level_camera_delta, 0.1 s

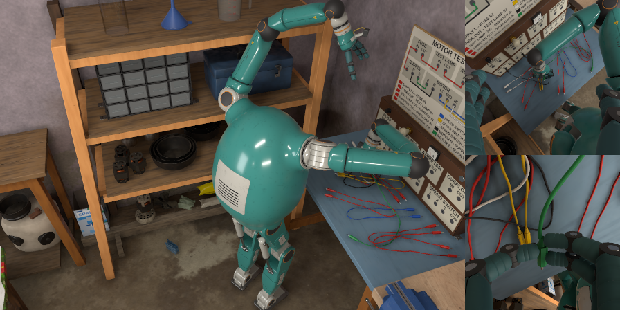R 567 1248 1341, -21 98 0, -26 -6 -96, 5, tips 0 -12 129, 12 9 130, -12 10 131. L 470 738 1349, 51 85 -14, -44 11 -89, 126, tips 0 75 145, 12 -74 147, -12 -74 147. Base. Camera 1350, 0 66 75, 100 0 0

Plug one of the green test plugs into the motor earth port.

R529499524501520499495t500512492i500491495m500490494 L500500500 B500500500
